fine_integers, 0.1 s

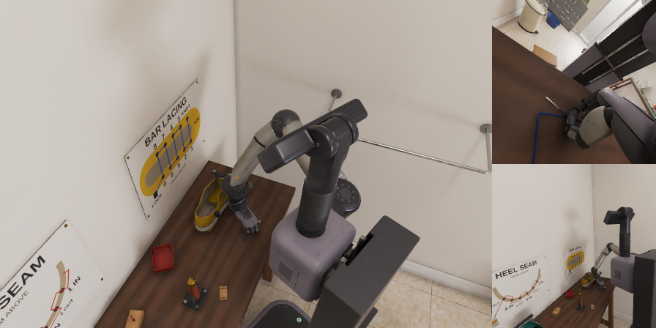R 321 -84 -1, 0 0 -100, -99 11 0, 0, tips 15 33 91, 17 40 91, 6 38 52, -9 36 47. Base. Camera -161 426 1098, 48 -49 -73, -71 -71 0
32059,-8377,-105,-20877,23421,4,0,1494,3285,9058,1656,4029,9094,551,3792,5248,-853,3612,4670,0,0,0

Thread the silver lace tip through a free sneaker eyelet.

32051,-8392,-69,-20868,23424,3,0,1632,4556,8237,1906,2929,8243,552,3794,5239,-849,3552,4710,-16,-7,1
